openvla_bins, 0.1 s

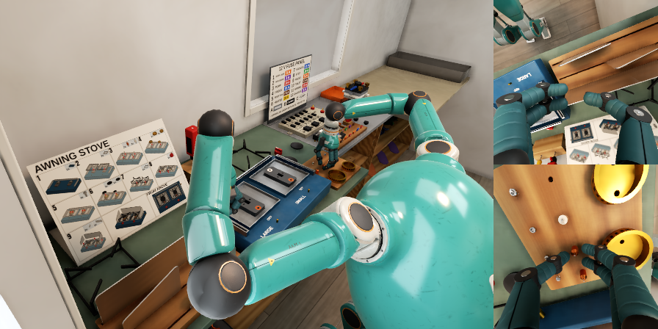R 318 -2 1325, -5 83 55, 55 48 -68, 17, tips 0 -18 145, 12 17 147, -12 16 147. L -72 122 767, -5 83 55, -90 20 -38, 20, tips 0 19 129, 12 -18 131, -12 -18 131. Base. Camera 752, 5 -83 -55

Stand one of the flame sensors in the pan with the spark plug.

128 128 128 128 128 128 36 128 128 128 128 128 128 128 128 128 128 128 128 128 128 128 41 128 128 128 128 128 128 128 128 128 128 128 128
